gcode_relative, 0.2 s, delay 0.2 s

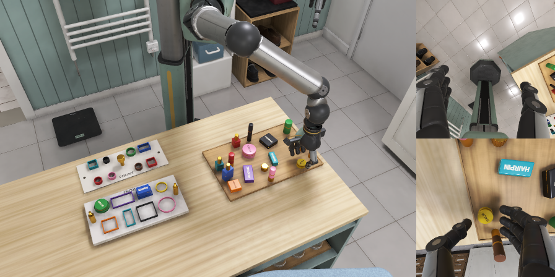R 519 -515 52, 0 0 -100, -57 82 0, 51, tips 0 -35 145, 23 34 146, 0 34 147, -23 34 146. L 484 29 315, 0 0 -100, 0 -100 0, 126, tips 0 76 145, 23 -74 147, 0 -74 147, -23 -74 147. Base. Camera 378 -1433 1122, -15 65 -75, 97 23 0

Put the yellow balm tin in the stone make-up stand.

T1 G91 G1 X-0.1 Y0.1 Z-5.3 A0.0 B0.0 C0.0 S42.5
T1 M100 (thumb) 0.0 1.8 0.1
T1 M100 (index) 0.0 -2.4 0.0
T1 M100 (middle) 0.0 -2.1 -0.5
T1 M100 (ring) 0.0 -2.4 0.0
T2 G91 G1 X0.3 Y-0.3 Z-0.1
